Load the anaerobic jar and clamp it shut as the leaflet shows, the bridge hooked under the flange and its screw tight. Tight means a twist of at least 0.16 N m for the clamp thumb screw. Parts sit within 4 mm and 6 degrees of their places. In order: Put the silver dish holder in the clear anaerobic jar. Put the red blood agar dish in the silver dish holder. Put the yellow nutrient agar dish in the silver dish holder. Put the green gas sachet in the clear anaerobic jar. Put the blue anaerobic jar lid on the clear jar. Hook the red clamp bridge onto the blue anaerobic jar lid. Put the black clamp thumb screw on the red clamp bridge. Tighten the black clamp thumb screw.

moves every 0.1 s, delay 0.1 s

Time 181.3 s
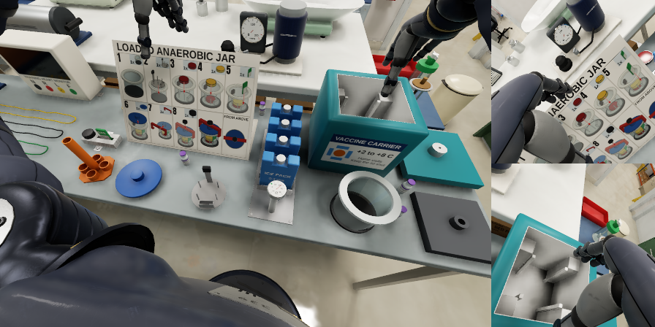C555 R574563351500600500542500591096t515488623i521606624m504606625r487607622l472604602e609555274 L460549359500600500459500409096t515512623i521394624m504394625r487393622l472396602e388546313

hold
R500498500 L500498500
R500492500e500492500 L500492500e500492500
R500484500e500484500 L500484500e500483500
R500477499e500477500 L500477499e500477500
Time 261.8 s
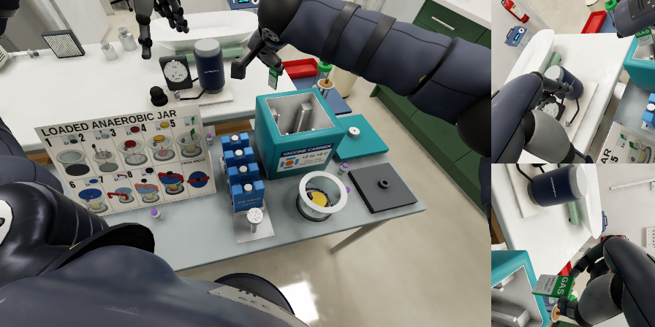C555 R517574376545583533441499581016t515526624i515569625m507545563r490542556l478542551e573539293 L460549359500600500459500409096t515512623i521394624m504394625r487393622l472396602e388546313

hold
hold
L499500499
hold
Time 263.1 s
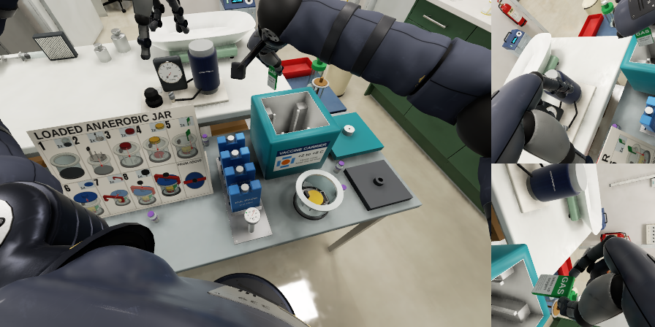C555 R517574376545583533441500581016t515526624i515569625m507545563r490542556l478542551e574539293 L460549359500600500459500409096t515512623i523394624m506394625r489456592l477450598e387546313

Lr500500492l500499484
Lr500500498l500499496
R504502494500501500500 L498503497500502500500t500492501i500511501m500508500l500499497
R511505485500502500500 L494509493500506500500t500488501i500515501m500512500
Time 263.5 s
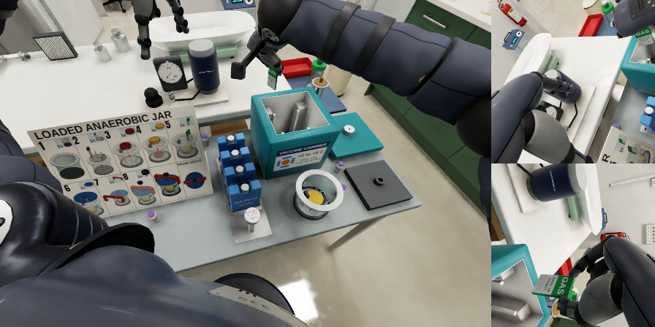C555 R517574376545583533441500581016t515526624i515569625m507545563r490542556l478542551e574539293 L460549359500600500459500409096t515512623i523394624m506394625r490460567l478461561e388546313

R520508474500504500500 L489516487500511500500t500487501i501513500m500512500
R527511464501506500500 L486522481500516500500t500488500i501511500m500512500
R531513458501507499500 L483526478500518500500t500487500i500512500m500512500
R533515457500507499500e537501482 L482527478500519500500t500488500i500511500m500512500
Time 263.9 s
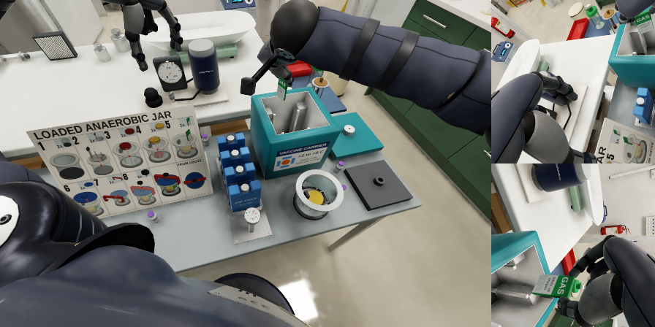C555 R524577366546583532445499584016t515526624i515569625m507545563r490542556l478542551e584541289 L456556354500600500445500416072t515497624i524412625m506409625r490460566l478461560e380547302

R533517457500508499500 L482527479500519499500t500495500i500505500m500506500
R533519458501508499500 L482527479500519499500t500497500i500503500m500505500
R532522460500507499500 L482527479500519500500t500497500i500501500m500504500
R532525462500507499500 L483528479500519500500t500501500m500501500
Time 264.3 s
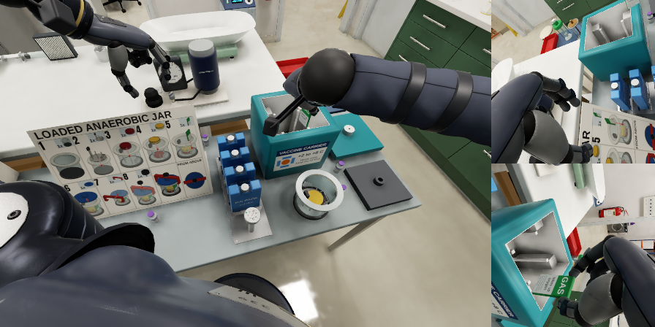C555 R537583350550582529453498588016t515526624i515569625m507545563r490542556l478542551e600543281 L449566347500600500426500432052t515487624i524422625m506419625r490460566l478461560e371545282

R531531465500508499500 L483528478500519500500t500494499i500503499m500503499r500500499l501500499
R529537471500508499500e520518483 L482528478500519500500t500498500i500501500m500501500r500499500l501500500e497502473
R526543476500507498500e516520484 L482528478499520500500t500495500i500502500m500503500l500500499e498503477
R524546481501506498500e513524485 L483528478499520500500t500501500i500498500m500499500l500501500e498502478
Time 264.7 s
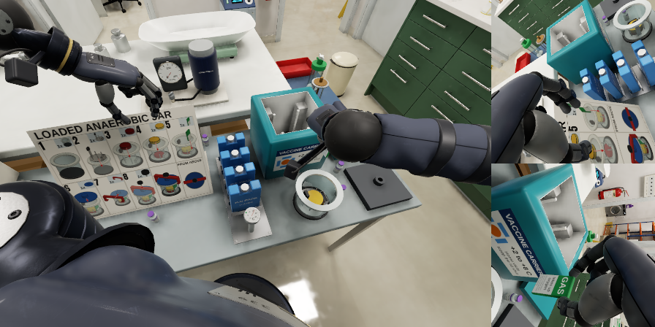C555 R552597333554581524464497593016t515526624i515569625m507545563r490542556l478542551e610550273 L440580336500600500409500459044t515483624i524424625m506423625r490460566l479461559e369544268

R522546484500506499500e511525486 L483529477500519501500e499503480
R520542487500506500500e507523488 L484529476500519501500l500500501
R514530490500504500500 L484528475500519500500
R506514495t502508499r499501499 L484528475500519500500
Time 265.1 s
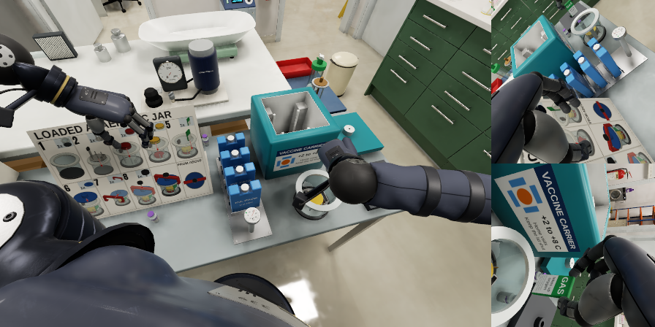C555 R560614327557580520471497596016t515526624i515569625m507545563r490542556l478542551e615560267 L434590327500600500402500483046t515483624i524423625m506422625r490459566l479461559e368545259

R501503499 L484529474500519500500
L484530474500520500500
L484530474500520500500
L485530473500519501500
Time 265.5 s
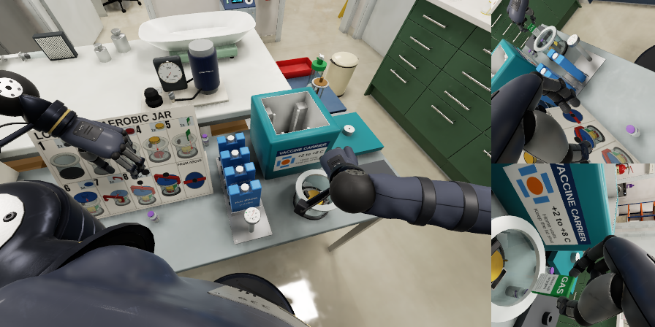C555 R563620325557580518473497596016t516526624i515569625m507545563r490543556l478542551e616562265 L427605315500600500401500515047t515484624i524422625m506422625r490459566l478461560e369546252

L485529473500519501500
Rt500508498i501492499 L484529474499519501500
L484529475499519500500e500502498
L484530475500519500500
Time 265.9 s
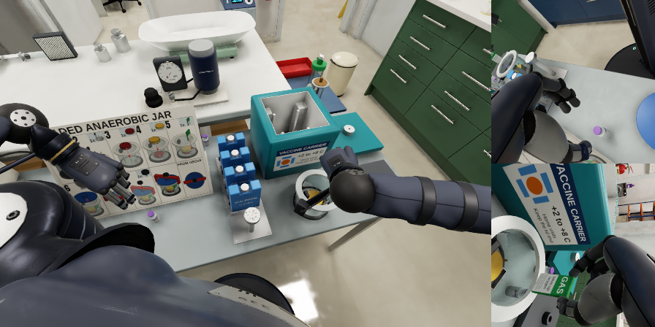C555 R563620325557580518473497596016t516526624i515570625m507545563r489543556l478542551e616562265 L420617304500600500409500542047t515484624i524422625m506422625r490459566l478461560e369545250

L484530475500519500500
L484529474500519500500
L484529475500519500500
L483530475500519501500
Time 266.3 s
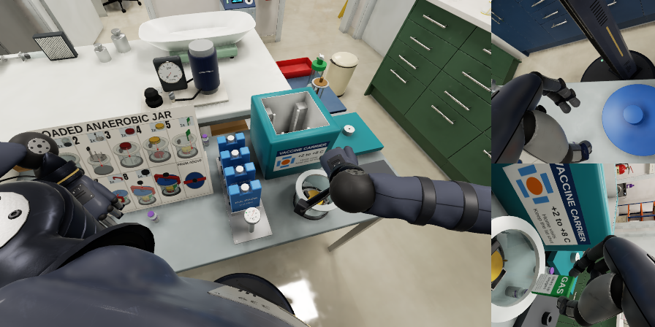C555 R563620325557580518473497596016t516526624i515570625m507545563r489543556l478542551e616562265 L413630293500600500425500566047t515484624i524422625m506422625r490459566l478461560e369545250

L484528476500518501500
L486525479500516500500e499500505
Rt499507498 L490518485500512500500e500504505
L496508493
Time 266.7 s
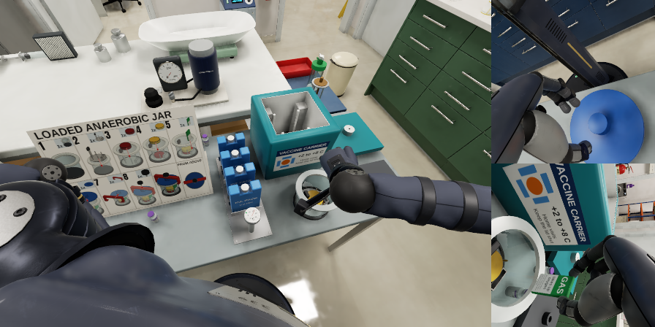C555 R563620325557580518473497596016t516526624i515570625m507545563r489543556l478542551e616562265 L407641283500600500442500582047t515484624i524422625m506422625r490459566l478461560e369544252

L500501498
hold
hold
R499507500501500498500
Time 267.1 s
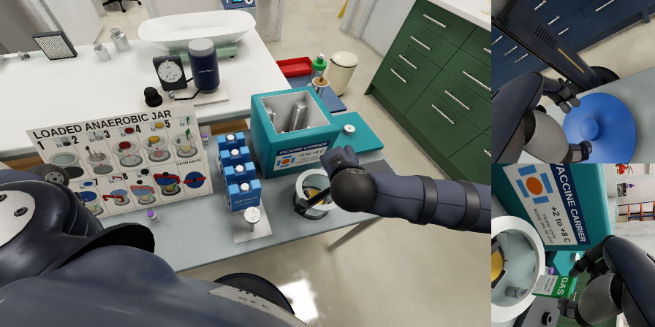C555 R563619325557580518473497596016t515526624i515569625m507545563r489543556l478542551e616562265 L405644281500600500449500586047t515484624i524422625m506422625r490459566l478461560e369544253

R497514500502500497500
R497521500502500497500
R499524500502500498500e494513502
R500527499e494513501
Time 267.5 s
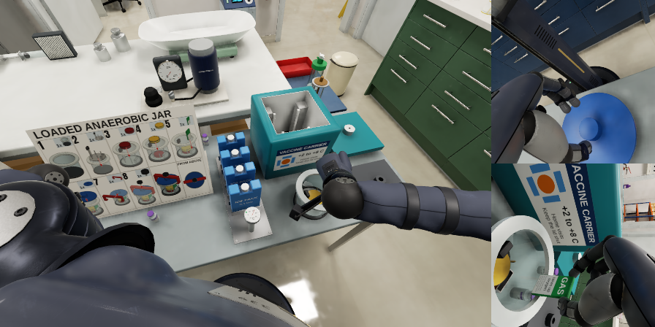C555 R562626325560577520474496596016t515526624i515569625m507545563r489543556l478542551e614565267 L405644281500600500448500586047t515484624i524422625m506422625r490459566l478461560e369544253

R500527499
R500524499
R500518500
R500511500
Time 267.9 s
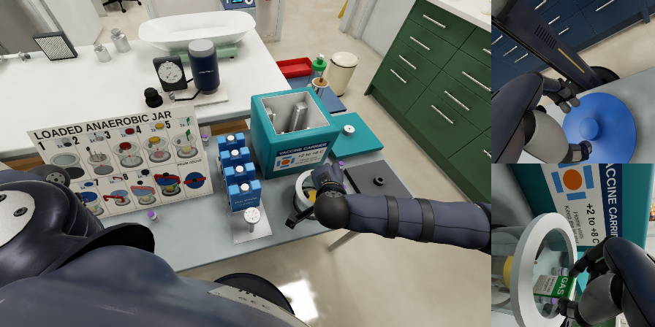C555 R562637325561577521473495596016t515526624i515569625m507545563r489543556l478542551e612572267 L405645281500600500448500586047t515484624i524422625m506422625r490459566l478461560e369544253

R500504500
hold
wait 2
R501501500500499501500
R501504500
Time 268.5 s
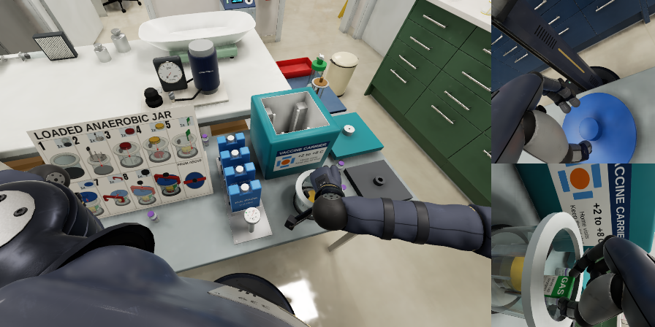C555 R562639325560577521473495596016t515526624i515569625m507545563r489543556l478542551e612574266 L405645281500600500448500586047t515484624i524422625m506422625r490459566l478461560e369544253

R501506500499499501500
R501507500499500501500
R501508500
R501510500500500502500t502507499i501492498 L500500500
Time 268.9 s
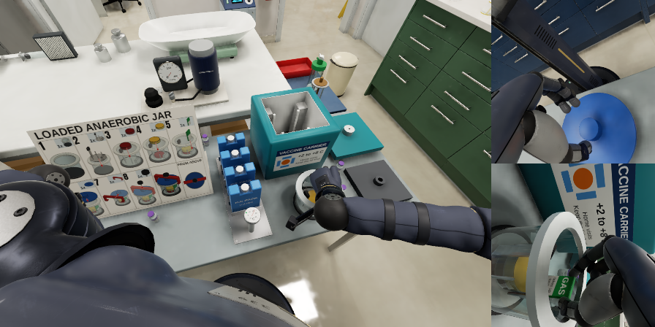C555 R562640325559578521472495596016t514526624i515569625m507545563r489543556l478542551e612574266 L405645281500600500448500586047t515484624i524422625m506422625r490459566l478461560e369544254

R501510500499500503500
R501509499t502506499i501494498
R501505499500500501500t500502500i500498500e500498501
Rt499499500i500501501e500497501
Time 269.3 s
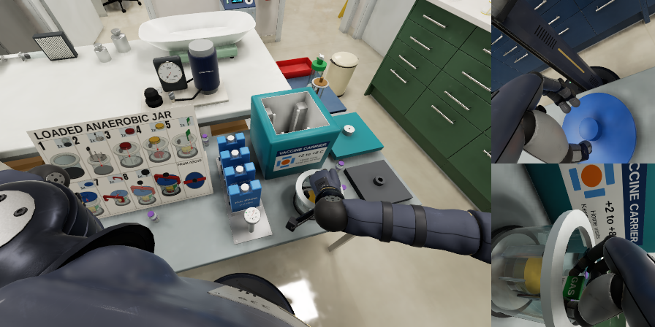C555 R562644325557580520473495596016t515526624i515569625m507545563r489543556l478542551e612576265 L405645281500600500448500586047t515484624i524422625m506422625r490459566l478461560e369544253

Rt499498500i500502501
Rt499497500i500502500
hold
hold
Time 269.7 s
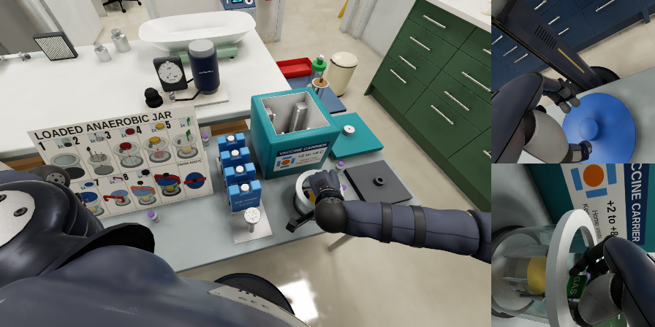C555 R562645325557580520473495596018t515525624i515572626m507545563r489543556l478542551e612576265 L405645281500600500448500586047t515484624i524422625m506422625r490459566l478461560e369544253

Rt499497500
R501499500
R501495500t498496500
R501489500
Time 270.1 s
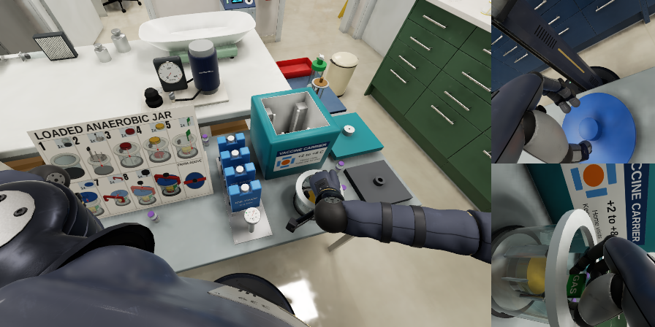C555 R563645325557580520473495596019t515525624i515573626m507545563r489543556l478542551e612576265 L405645281500600500448500586047t515484624i524422625m506422625r490459566l478461560e369544253

R501482500
R500476500t497496500
R500471500
R501472500t497497500e505482502
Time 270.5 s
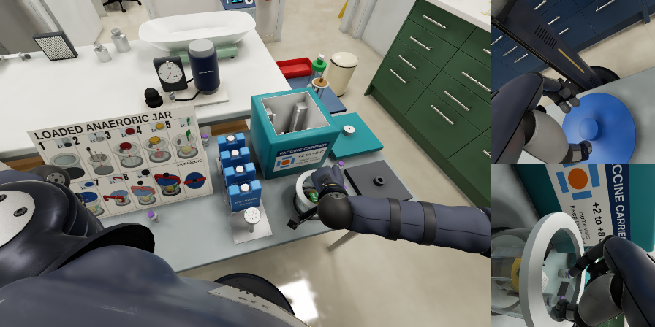C555 R562638325557580520473495596021t515523624i515573626m507545563r489543556l478542551e614572265 L405645281500600500448500586047t515484624i524422625m506422625r490459566l478461560e369544253

R500482500t498499501m500500502r500499501l500499501
Rt501501501m500499506r500499502l500500503
Rr500498506l500499504
R500500500t502501500m500500506r500499504
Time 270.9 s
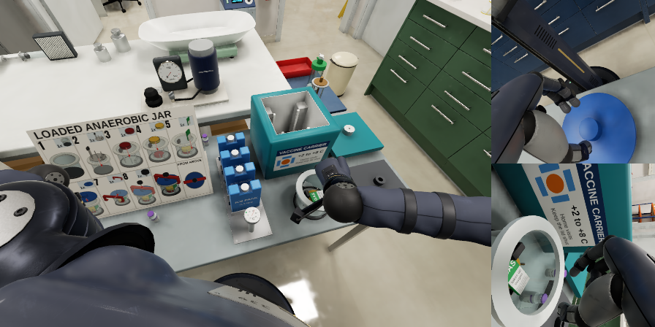C555 R562629325557580521473495596023t513520624i515573626m507544565r490542557l478541552e615567265 L405644281500600500448500586047t515484624i524422625m506422625r490459566l478461560e369544253

R500501500499500501500m500500506l501497504
R499507500497501502500r501498503l501498503
R498513500496502502500r501498503l501499503
R497517500496501502500r500499503
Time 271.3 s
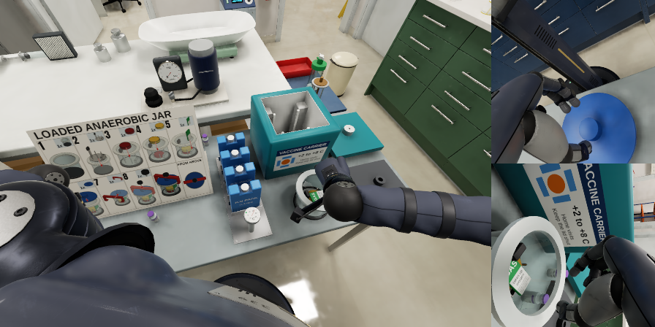C555 R562631325556581518473496596022t515521624i515573626m507544573r490540562l478539557e615568266 L405644281500600500448500586047t515484624i524422625m506422625r490459566l478461560e369544253

R498520501497501502500
R499522500r500501501l500500501
R499522499r500501501
R500521500r500501501e496509500
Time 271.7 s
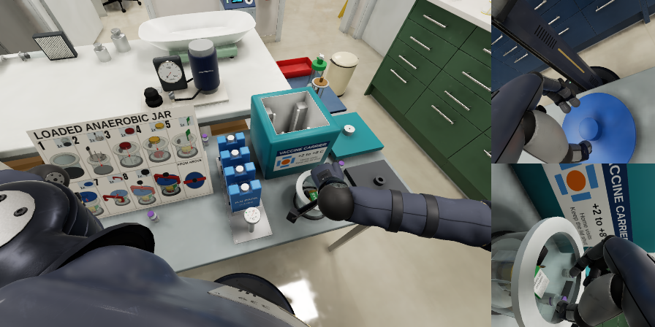C555 R561639325554583514475500597022t515521624i515573626m507544574r490539565l479539559e613572266 L405644281500600500448500586047t515484624i524422625m506422625r490459566l478461560e369544253

R501519500
R501515500
R501512500
R501509500
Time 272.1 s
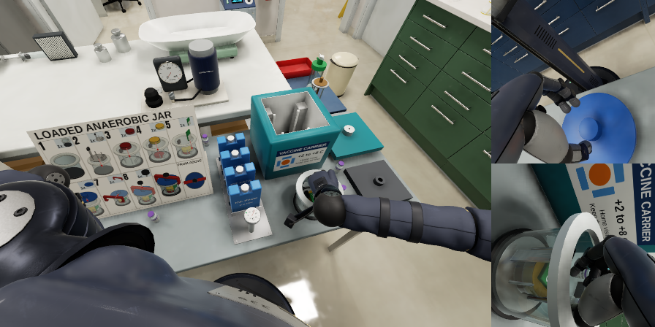C555 R562648325554583514475500597022t515521624i515573626m507544574r490540566l478539560e611577265 L405645281500600500448500586047t515484624i524422625m506422625r490459566l478461560e369544253

R500507500
R500504500
hold
hold
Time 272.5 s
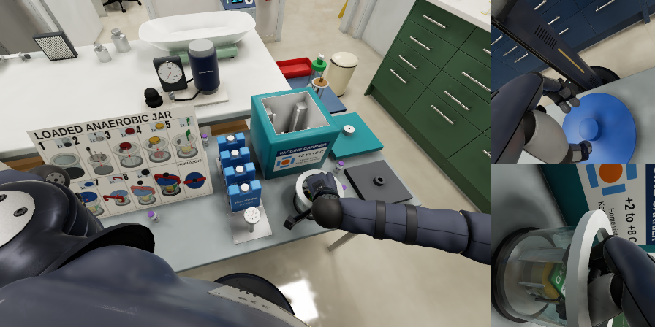C555 R562651325554583514475500597022t515521624i515573626m507544574r490540566l478539560e611578265 L405645281500600500448500586047t515484624i524422625m506422625r490459566l478461560e369544253

Rt500504500i500495500
Rt500505500i500494500
Rt500505500i500494500
Rt500502499i500497499
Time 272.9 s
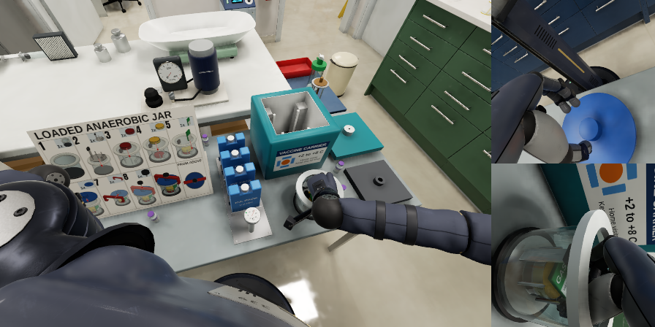C555 R562651325554583514475500597017t515524625i515569626m507544574r490540566l478539560e611578265 L405645281500600500448500586047t515484624i524422625m506422625r490459566l478461560e369544253

R500500500t501506498i501493498m500500499r500500499l501500499
Rt501510497i501489497m500500497r500500497l501500497
Rt501512497i501488497
R500497500m500500497r500500497l501500497
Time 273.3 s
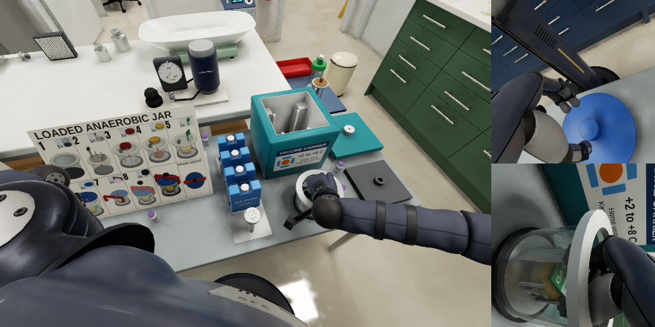C555 R562651325554583514475500597016t515525624i515568625m507544572r490540564l479539558e611578265 L405645281500600500448500586047t515484624i524422625m506422625r490459566l478461560e369544253

R499493500t501511498m500500497r500500497l501501497
R499489500m500500497
R499487499m500500497r500500497l500500498
R499482499499500500500m500500497l500500498e503488503
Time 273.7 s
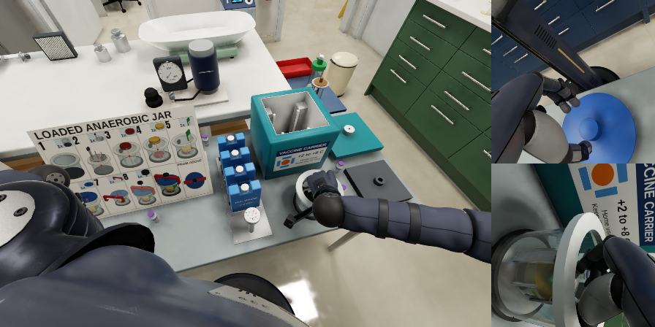C555 R561648325554583514475500597016t515525624i515568625m507544568r490540561l479540555e611577265 L405645281500600500448500586047t515484624i524422625m506422625r490459566l478461560e369544253

R498477499m500500497r500501497l500500498e503485504
R498471500e504483503
R499467500t500511498m500501498l500501499e504483502
R499469500e504483502
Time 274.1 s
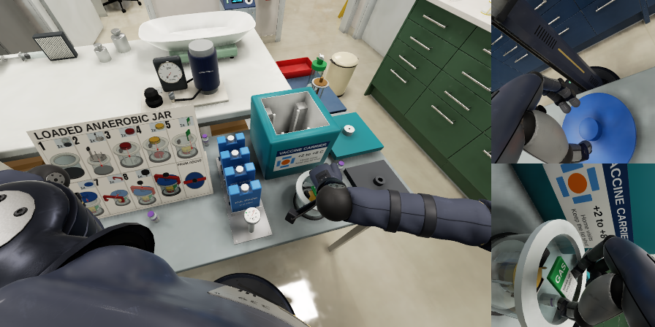C555 R561638325554583514475500597016t515525624i515568625m507544565r491541557l479540552e613572266 L405645281500600500448500586047t515484624i524422625m506422625r490459566l478461560e369544253

R499475499m500501498r499501499l500501499
R499486499
R500495500
Ri502489497r500502499l500501499
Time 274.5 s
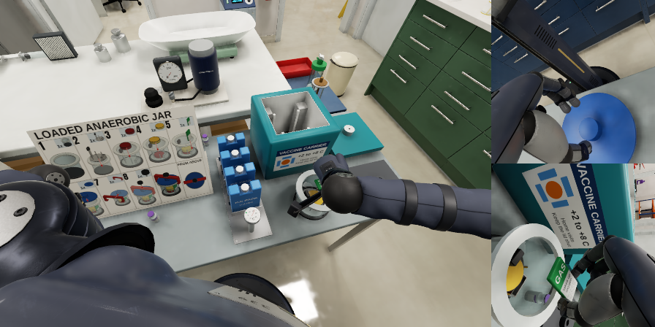C555 R560628325554583514475500597016t514525624i515568625m507545563r490541557l478541551e614566267 L405645281500600500448500586047t515484624i524422625m506422625r490459566l478461560e369544253

hold
R500500500500500501500
R501500500499500504500
R503500501498500508500
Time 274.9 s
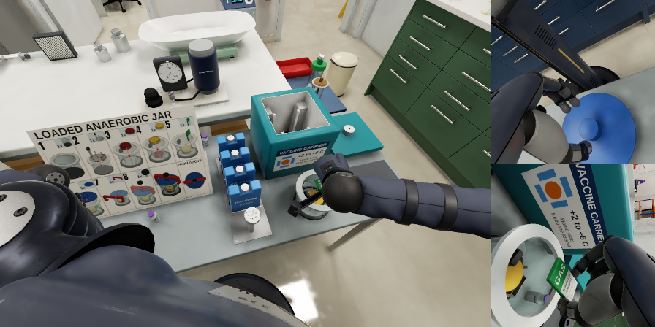C555 R560628325553584513475500597017t514525624i515568625m507545562r490543556l478542550e614566267 L405645281500600500448500586047t515484624i524422625m506422625r490459566l478461560e369544253

R505500501497500512500
R506500501496500515500
R506501501495500517500
R506501502495500518500
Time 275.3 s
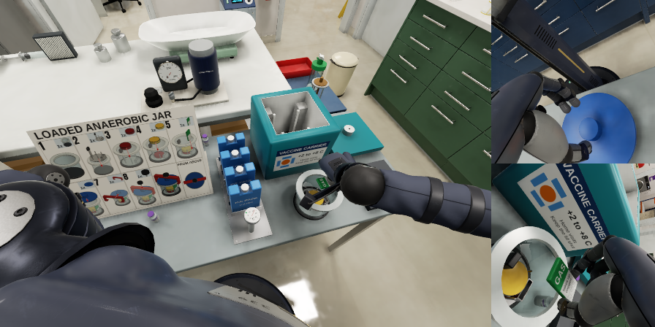C555 R561628325537593509475501597017t514525624i515568625m507545562r490543556l478542550e619565261 L405645281500600500448500586047t515484624i524422625m506422625r490459566l478461560e369544253

R507500502496500518500
R507500501496500518500
R506501501495500518500e511496481
R506501502495500518500e509495484
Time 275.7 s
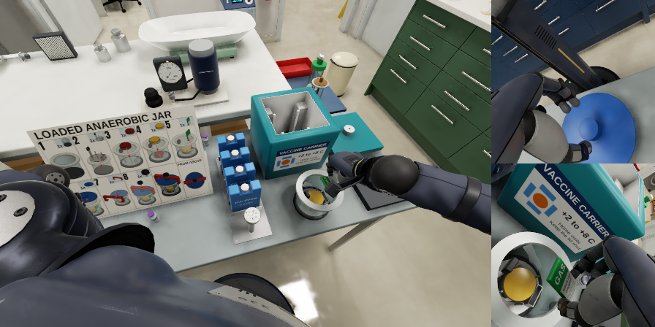C555 R563629325511599502474501597017t514525624i515568625m507545562r490543556l478542550e625565251 L405645281500600500448500586047t515484624i524422625m506422625r490459566l478461560e369544253

R507501502496500518500e508497484
R507502501496500518500
R506502501495500518500
R506502502495500518500
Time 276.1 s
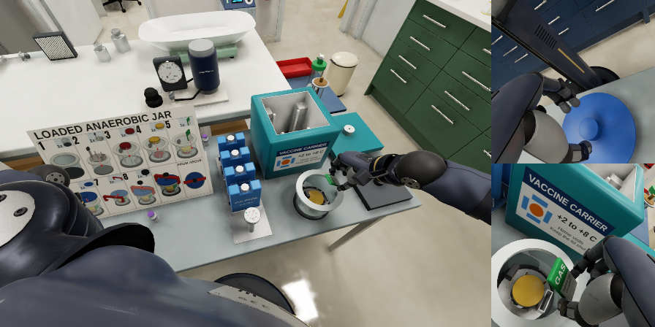C555 R565629326485599495474501597017t514525624i515568625m507545562r490543556l478542550e628564245 L405645281500600500448500586047t515484624i524422625m506422625r490459566l478461560e369544253

R507502502495501517500
R506503502495501517500
R506503501496500518500
R506503501496500518500
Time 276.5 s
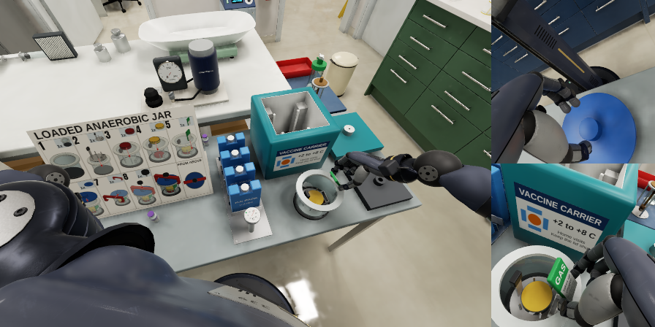C555 R566630326460591488474502597017t514525624i515568625m507545562r490543556l478542550e629566241 L405645281500600500448500586047t515484624i524422625m506422625r490459566l478461560e369544253

R506502501495500518500
R505503501495500518500
R505503502495500518500t502512497i501490498
R505503502496500518500
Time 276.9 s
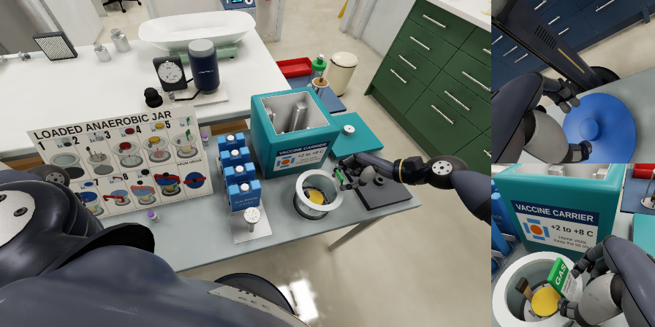C555 R568631327441579483474501597017t514525624i515568625m507545562r490543556l478542550e628574239 L405645281500600500448500586047t515484624i524422625m506422625r490459566l478461560e369544253

R505503501496500518500
R505504500496500517500
R504503501497500513500e493511504
R502502501498500509500
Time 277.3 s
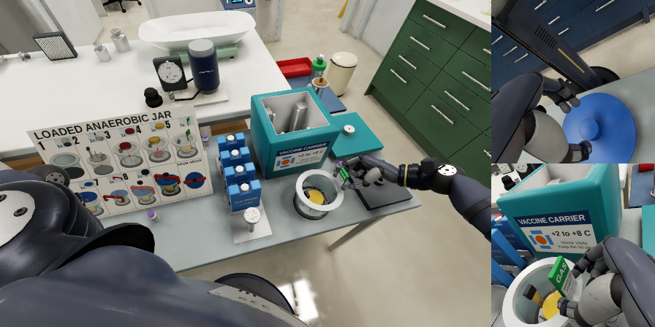C555 R570632327421557478474500597016t515525624i515569625m507545562r490543556l478542550e624583239 L405645281500600500448500586047t515484624i524422625m506422625r490459566l478461560e369544253

hold
R500500500499500502500
hold
hold
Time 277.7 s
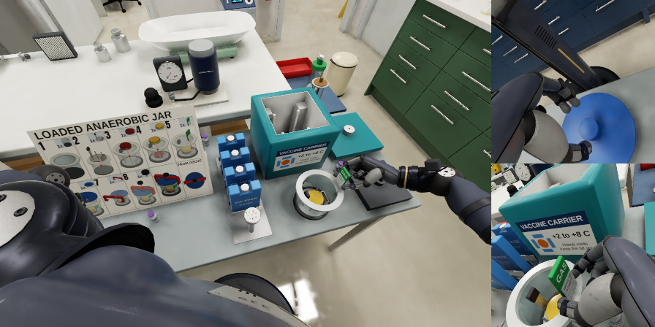C555 R570632327418552477474500597016t515525624i515569625m507545562r490543556l478542550e623585240 L405645281500600500448500586047t515484624i524422625m506422625r490459566l478461560e369544253

R499501499501500499500t500510498i502488497
R499503499501500498500
R500503499502500497500
R500503499
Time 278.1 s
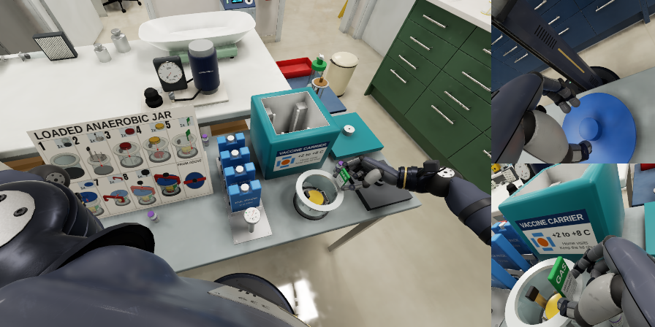C555 R570632327418553478474500597016t515525624i515568625m507545562r490543556l478542550e623585240 L405645281500600500448500586047t515484624i524422625m506422625r490459566l478461560e369544253

R500503499501500499500
R500504500
R500503500
Rt500508498i501492498
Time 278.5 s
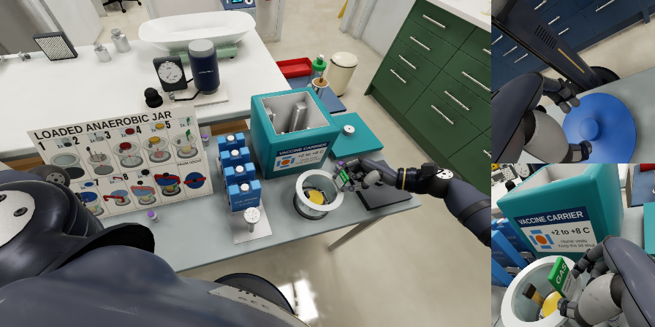C555 R570634327419555479474499596016t515525624i515568625m507545562r490543556l478542550e623586239 L405645281500600500448500586047t515484624i524422625m506422625r490459566l478461560e369544253

Rt500503500i500497500
Rt500499500i500501500
Rt500498500i500502500
Rt499497500i500503500
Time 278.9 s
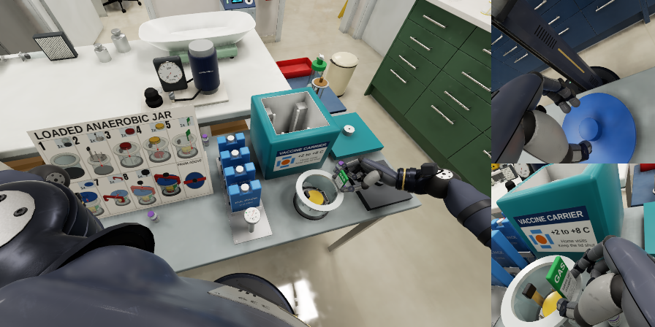C555 R570634327419555479474499596018t515524624i515570625m507545562r490543556l478542550e623586239 L405645281500600500448500586047t515484624i524422625m506422625r490459566l478461560e369544253

Rt500496500i500504500
R500500500501500500500t500495500i500505500m500499505r500498504l500498504
Ri500504500m500498507l500499503
Rm499499508r500498507l501498505
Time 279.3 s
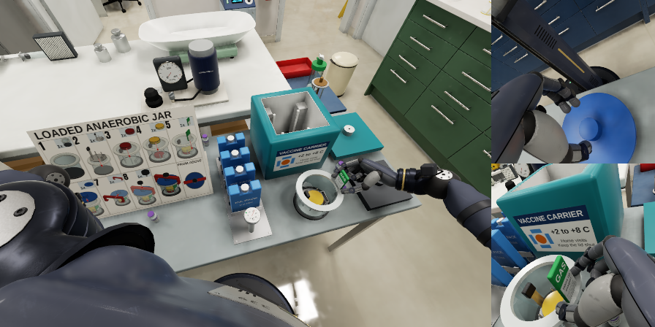C555 R570634327419555479474498596025t515519624i515575625m507544565r490542558l478540553e623586239 L405645281500600500448500586047t515484624i524422625m506422625r490459566l478461560e369544253

R500499500m499500506r500500504l501499503
R500499500500500499500m500500504r500500504
R500495500501500496500m500500503l500500502
R501491500502500492500r500500502
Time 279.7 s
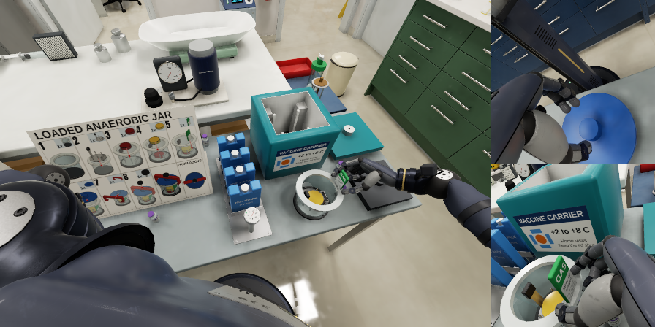C555 R570634327420556479474498596027t515518624i515576625m506543573r490541564l479539556e623586239 L405645281500600500448500586047t515484624i524422625m506422625r490459566l478461560e369544253

R502486501503500489500r500500502l500500502
R502484501503500486500
R499485500504500484500r500499501l501500502
R498486499504500483500
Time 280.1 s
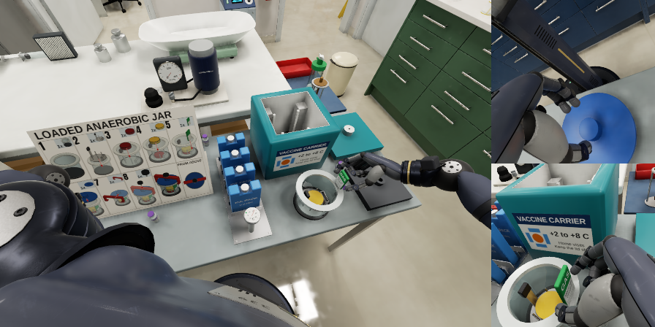C555 R571629327431570482473499596027t515518624i515576625m506543574r490541566l478539559e626579238 L405645281500600500448500586047t515484624i524422625m506422625r490459566l478461560e369544253

R497487499504500483500
R497488499504500482500e507471503
R497489499505500482500e505472505
R497489499505500482500e504473504
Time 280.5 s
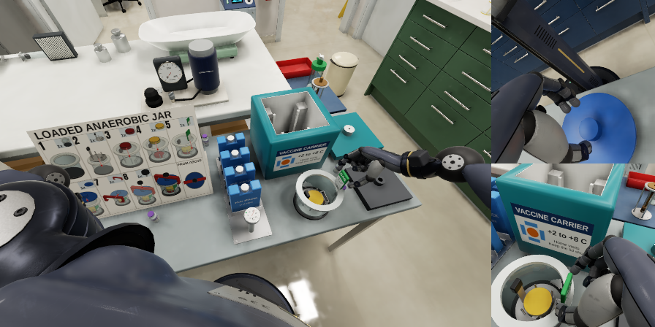C555 R570624327452587487473500596027t515518624i515576625m506543574r490540566l479539560e630568238 L405645281500600500448500586047t515484624i524422625m506422625r490459566l478461560e369544253

R496490499504500483500e502476506
R496490499504500483500
R496492499504500482500
R496494499505500482500
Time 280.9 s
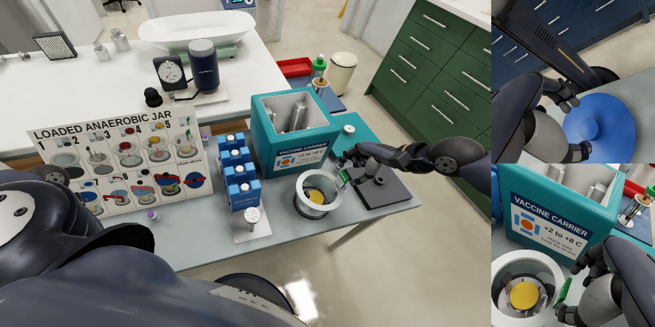C555 R570620327476597493473500596027t515518624i515576625m506543574r490540566l479539560e631558240 L405644281500600500448500586047t515484624i524422625m506422625r490459566l478461560e369544253

R496496499505500482500
R496497499504500482500
R497498499504500482500
R496499499505500482500
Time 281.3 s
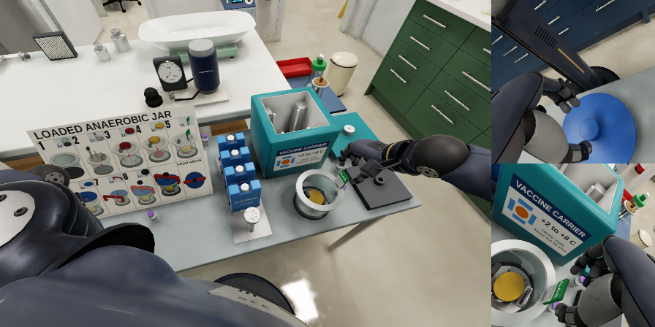C555 R569619327499600499474500596027t515518624i515576625m506543574r490540566l479539560e629554245 L405644281500600500448500586047t515484624i524422625m506422625r490459566l478461560e369544253

R496499500505501482500
R496499500504501482500
R497499499504500482500
R497500499504500482500e489495521
